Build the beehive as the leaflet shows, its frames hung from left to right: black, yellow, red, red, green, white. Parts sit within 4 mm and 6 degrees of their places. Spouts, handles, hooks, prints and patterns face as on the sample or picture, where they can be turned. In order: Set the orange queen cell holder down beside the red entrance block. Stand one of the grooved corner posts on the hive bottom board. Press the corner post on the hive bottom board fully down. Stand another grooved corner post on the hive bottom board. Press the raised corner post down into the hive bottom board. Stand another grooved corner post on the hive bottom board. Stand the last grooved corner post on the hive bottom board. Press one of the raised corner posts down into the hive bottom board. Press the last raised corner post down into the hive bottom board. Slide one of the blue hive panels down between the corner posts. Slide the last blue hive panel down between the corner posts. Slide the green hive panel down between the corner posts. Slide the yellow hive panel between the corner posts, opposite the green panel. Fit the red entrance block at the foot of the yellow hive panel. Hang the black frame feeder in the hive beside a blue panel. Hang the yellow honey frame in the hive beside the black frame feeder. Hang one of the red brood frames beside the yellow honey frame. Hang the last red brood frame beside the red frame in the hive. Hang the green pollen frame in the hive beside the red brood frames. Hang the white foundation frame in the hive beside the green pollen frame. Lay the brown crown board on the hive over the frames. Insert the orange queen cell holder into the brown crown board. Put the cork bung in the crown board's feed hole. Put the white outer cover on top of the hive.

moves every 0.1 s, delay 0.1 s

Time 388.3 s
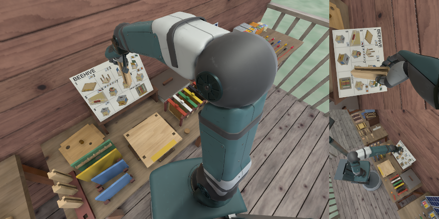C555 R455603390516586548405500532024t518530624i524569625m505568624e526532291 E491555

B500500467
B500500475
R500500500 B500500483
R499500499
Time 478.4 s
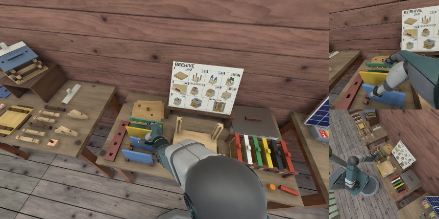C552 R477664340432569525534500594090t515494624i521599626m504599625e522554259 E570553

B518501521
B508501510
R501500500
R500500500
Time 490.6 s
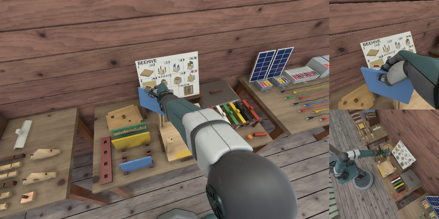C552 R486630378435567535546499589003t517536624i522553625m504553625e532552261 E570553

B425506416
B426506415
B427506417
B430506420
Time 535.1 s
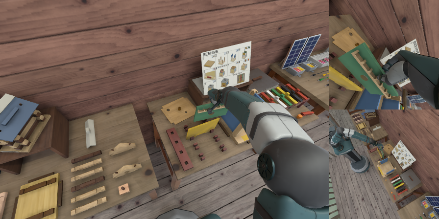C552 R573647377532594510472499596003t516537624i520555625m504555625e556558267 E570553

R525467494500504500500
R518478495
R510489497500501500500
hold
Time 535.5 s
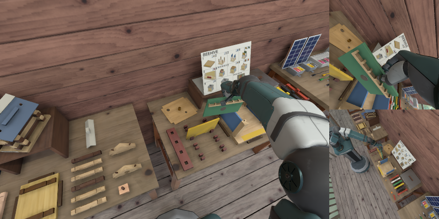C552 R583634375533594508478499598003t516537624i520555625m504555625e559553262 E570553

R501499500500500500500
hold
hold
B505500501
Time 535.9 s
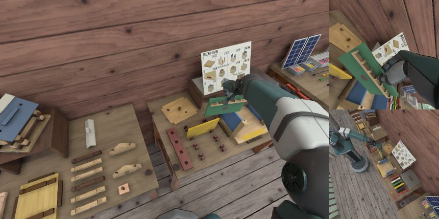C552 R584633375533594508478499598003t516537624i520555625m504555625e559552261 E570553

B514500503
B525500506
B535500509
B545501512
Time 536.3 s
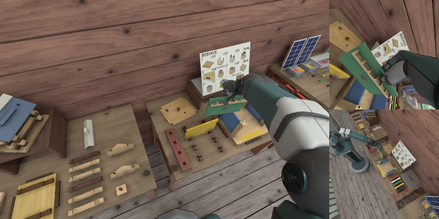C552 R584633375533594508478499598003t516537624i520555625m504555625e560552262 E570553

B553501514
B559501514
B564501514
B568501516
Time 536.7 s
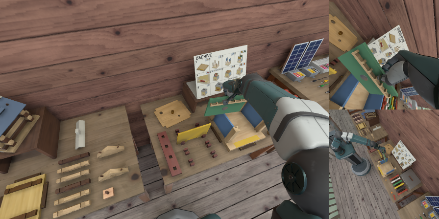C552 R584633375533594508478499598003t516537624i520555625m504555625e559552261 E570553

B571501517
B571501517
B570501517
B567501515
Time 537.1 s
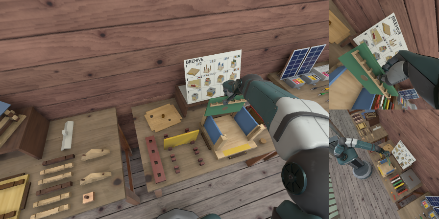C552 R584633375533594508478499598003t516537624i520555625m504555625e559552261 E570553

B562501514
B557501513
B550501511
B542501509
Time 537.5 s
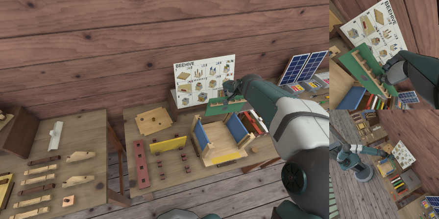C552 R584633375533594508478499598003t516537624i520555625m504555625e559553261 E570553

B532501507
B522500504
B511500501
hold
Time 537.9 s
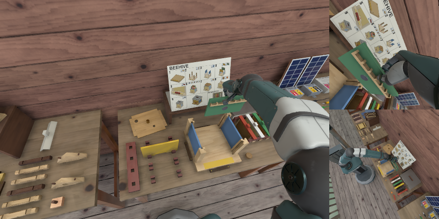C552 R584633375533594508478499598003t516537624i520555625m504555625e559553261 E570553

hold
hold
hold
R500499500
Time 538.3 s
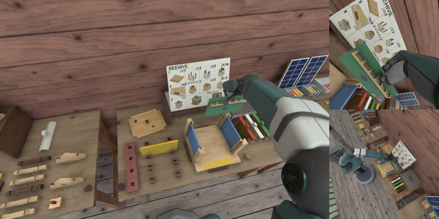C552 R584633375533594508478499598003t516537624i520555625m504555625e560552262 E570553

R495494498
R489490497501499500500
R478491494501498501500
R469497491501497502500
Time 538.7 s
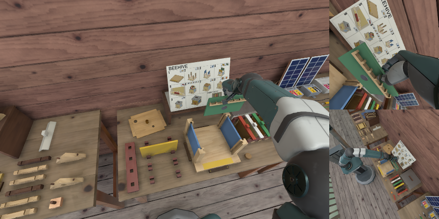C552 R582631374533594509478499597003t516537624i520555625m504555625e558551260 E570553

R466505491501497502500
R470512492501498502500
R482515496
R493514499
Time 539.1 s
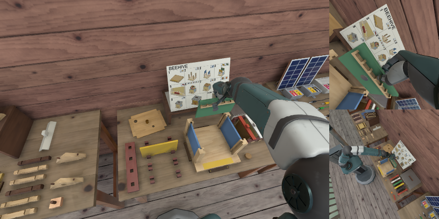C552 R569633371530595511474497597003t516537624i520555625m504555625e554548257 E570553

R498509500500500500500
hold
hold
R500499499
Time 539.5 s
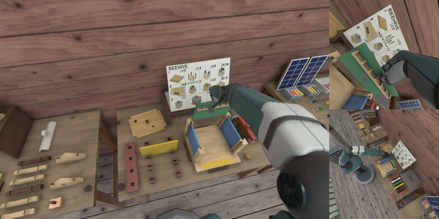C552 R567637371530595512474496596003t516537624i520555625m504555625e554549258 E570553

hold
hold
hold
hold
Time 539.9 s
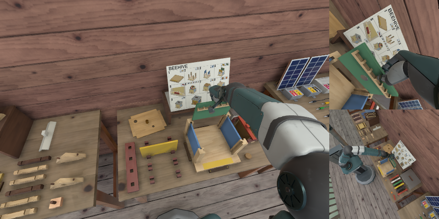C552 R567637371530595512474496596003t516537624i520555625m504555625e554549258 E570553

hold
hold
R499499500
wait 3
R501501500
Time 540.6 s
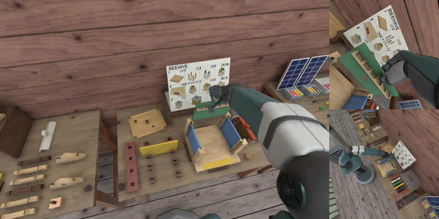C552 R567637371530595512474496596003t516537624i520555625m504555625e554549258 E570553

R501503500501500500500
R500504500
R500504500
R500504500
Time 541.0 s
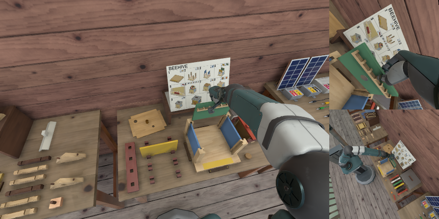C552 R567638371530595512474495596003t516537624i520555625m504555625e554549259 E570553

R500505500
R500506499
R500506499
hold
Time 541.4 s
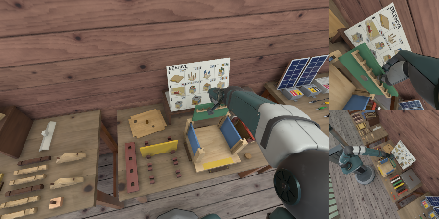C552 R567641371530595512474496596003t516537624i520555625m504555625e554550259 E570553

hold
hold
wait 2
R500507500
R500515500
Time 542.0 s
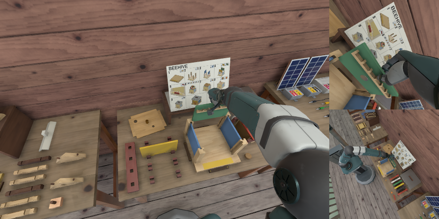C552 R567641371530595512474495596003t516537624i520555625m504555625e554550260 E570553

R500521499
R500522500
R500526499
R500530500
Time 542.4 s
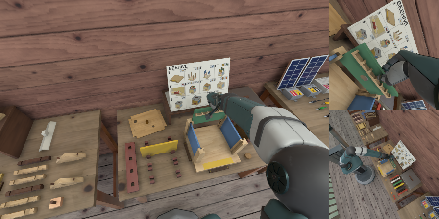C552 R567650371530595512474496596003t516537624i520555625m504555625e554553263 E570553

R500534500
R500534500
R500534499
R500532500
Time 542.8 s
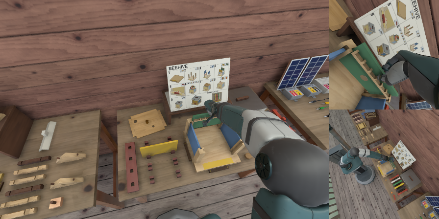C552 R568664371530595512474496596003t516537624i520555625m504555625e555559268 E570553

R500526500
R500518500
R500512499
R500509499
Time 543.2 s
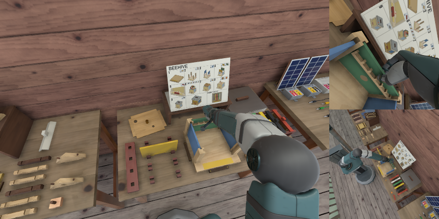C552 R568675371530595512474496596003t516537624i520555625m504555625e555565273 E570553

R500505500
hold
hold
hold
hold
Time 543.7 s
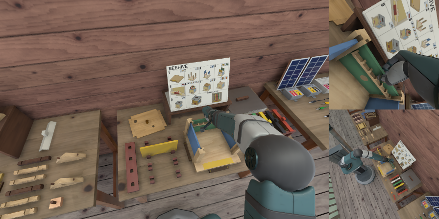C552 R568676371530595512474496596003t516537624i520555625m504555625e556566274 E570553

R500501500t503516494i500489496m500495498
Rt500499500i500499500m500499500
Rt500498500i500502500m500502500
Rt500496500i499504500m500504500
Rt500491500i500512500m500510500
Rt500488500i500514499m500513500
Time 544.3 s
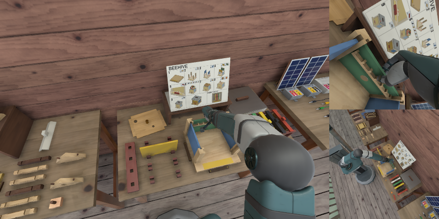C552 R568677371530595512474496596010t515534624i520558626m504558625e556566274 E570553

Rt500492500i501510499m500509500
Ri501504500
hold
Ri500499500
Ri500499500
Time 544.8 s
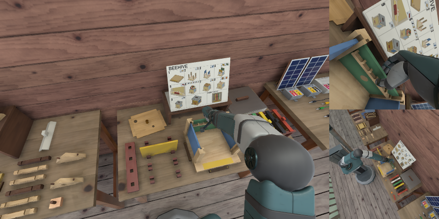C552 R568677371530595512474496596030t515524624i521569625m504569625e556566274 E570553

hold
R500495499
R500486499
R500478499
R499472499
R491475494499500502500
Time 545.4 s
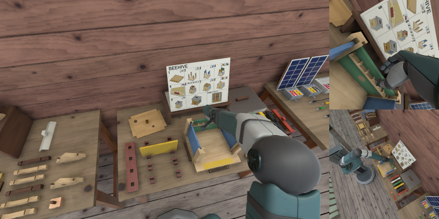C552 R568672371530595513474495596030t515524624i521569625m504569625e555563272 E570553

R475483484498501505500
R463491476498501507500
R458496472498501507500
R456499472497501507500
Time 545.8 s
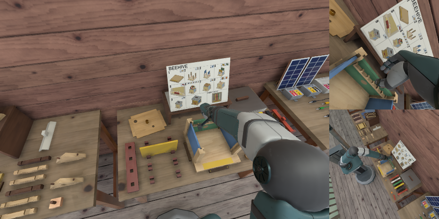C552 R559664365525596510475496597030t515524624i521569625m504569625e552556266 E570553

R456500472497501508500
R456500472496501507500
R457500473496500507500
R462500477497500506500
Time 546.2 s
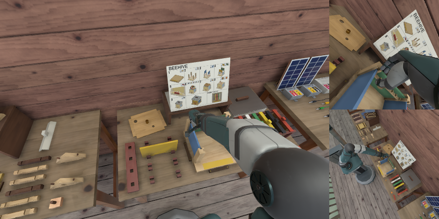C552 R541664353515599506477497597030t515524624i521569625m504569625e545550260 E570553

R472500483498500504500
R483500490498500503500
R492500496
hold
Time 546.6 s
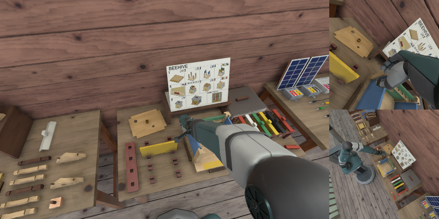C552 R529664345509600503477499597030t515524624i521569625m504569625e541547257 E570553

R499500500
hold
hold
B499500500
B491500500
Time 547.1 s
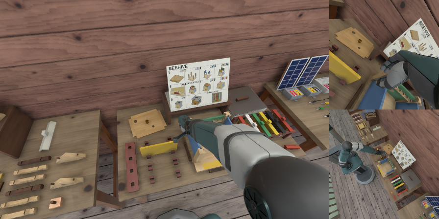C552 R528664345508600503477499597030t515524624i521569625m504569625e541547257 E570553

B477500500
B461500499
B450500499
B444500499
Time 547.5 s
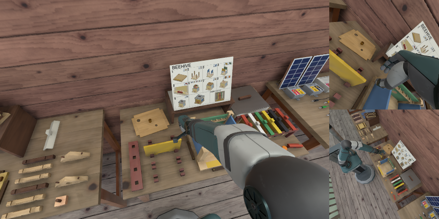C552 R527664345508600502477499597030t515524624i521569625m504569625e540547256 E570553

B445500500
B452500500
B465500500
B481500499
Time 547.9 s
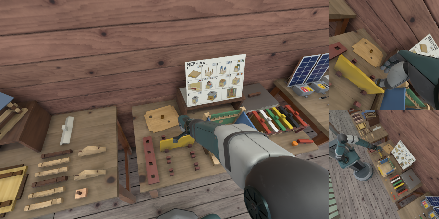C552 R528664345508600503477499597030t515524624i521569625m504569625e542547257 E570553

hold
hold
hold
hold
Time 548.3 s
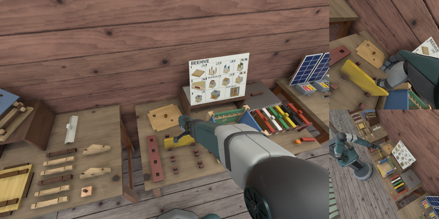C552 R528664345508600502477499597030t515524624i521569625m504569625e541547256 E570553

hold
hold
R500501500
R500508500t500502500i500498500m500499500
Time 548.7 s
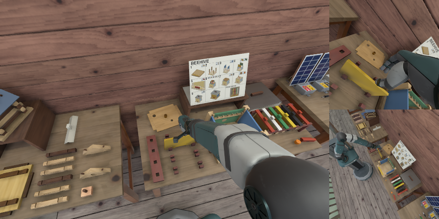C552 R528664345508600502477499597030t515524624i521569625m504569625e541547257 E570553

R500516500t500506499i500495499m500498500
R500526501t500501500i499500500m500500501
R500532501i500502500m500501500
R500530500t500497501m500501500
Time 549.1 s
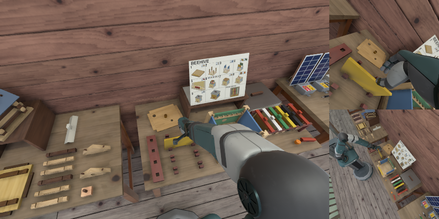C552 R528671345508600502477500597025t516527624i521566625m504568625e540551260 E570553

R500524499
R500519499
R500515500
R500509500
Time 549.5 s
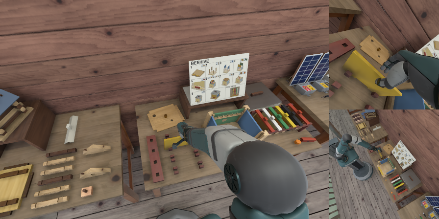C552 R528681345508600502477500597029t515524625i521569625m504569625e540557266 E570553

hold
hold
hold
R501500500t500506500i500495500m500495500
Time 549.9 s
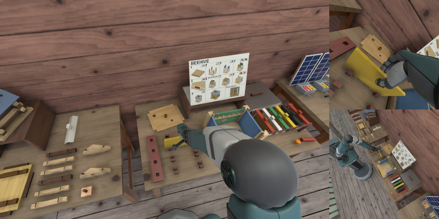C552 R528684345508600503477499597030t515524625i521569625m504569625e540558268 E570553

hold
R501499500t500506500i500495500m500495500
Rt500505500i500495500m500495500
Rt500505500i500495500m500495500
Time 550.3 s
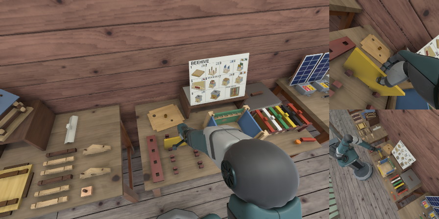C552 R528684345508600503477499597018t515530625i521564625m504564625e540558268 E570553

Rt500505500i500495500m500495500
Rt500505500i500495500m500495500
Rt500505500i500495500m500495500
Ri500495500m500494500
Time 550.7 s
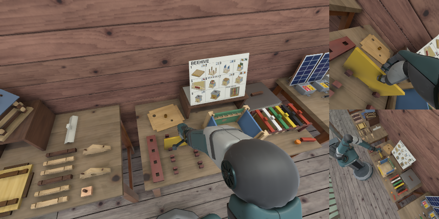C552 R528683345508600503477499597007t516536625i521558626m504558626e540558268 E570553

Rt500506498i500496499m500498499
Rt502519492i499489495m500495496
Rt503531485i499483491m500491494
Rt504533483i498480490m501489494
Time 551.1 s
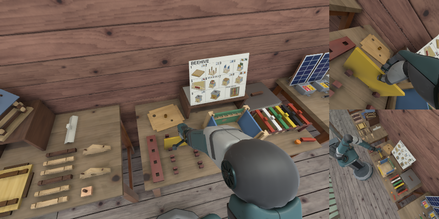C552 R528684345508600502477499597004t516537624i521556625m504556625e540558268 E570553

hold
Rt503531484
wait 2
Rt503532484
hold
Rt502532484
hold
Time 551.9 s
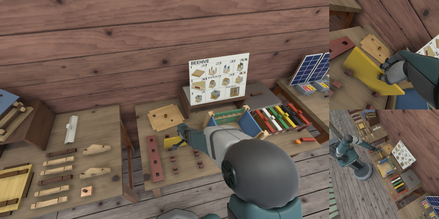C552 R528684345508600503477499597003t517538624i526555625m505556625e540558268 E570553

Rt501532484
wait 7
R498500499
hold
hold
hold
R499490500
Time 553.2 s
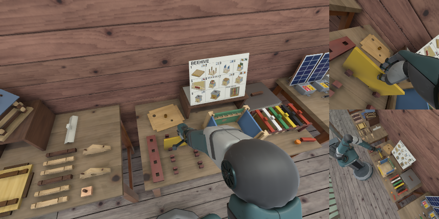C552 R528684345508600503477499597003t517538624i526555625m505556625e540558268 E570553

R499480500
R499472499
R499468497
R498463488500499500500
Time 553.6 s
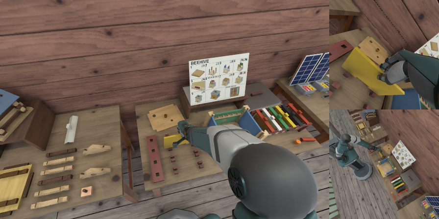C552 R528675345508600503477499597003t516538624i526555625m505557625e540554264 E570553

R496458477
R495455468500498500500
R494456464499498500500
R494457463499497500500
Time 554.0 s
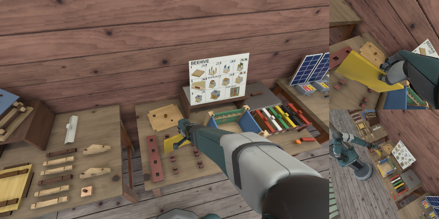C552 R527658335508600503475499597003t514538624i526554625m505558626e541543250 E570553

R494457463
R494457463499497500500
R494460465499497500500
R495468473
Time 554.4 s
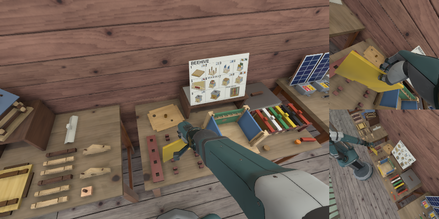C552 R524640320508600503472499596003t514538624i526554625m505558626e543532228 E570553

R497478481499499500500
R498489491
R499496497
R499499500500500500500
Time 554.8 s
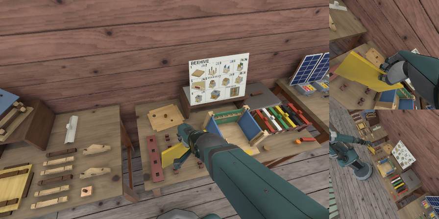C552 R523633313508600503470500595003t513538624i526554625m505559626e545530215 E570553

R500500500t508531485
hold
Rt509531485 B501500499
B508500496
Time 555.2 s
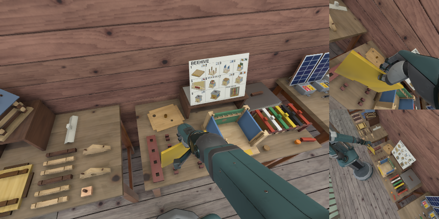C552 R523633313508600503470499595003t514538624i526554625m505558626e545530214 E570553

B521500490
Rt508531485 B536499483
B548499477
B556499474
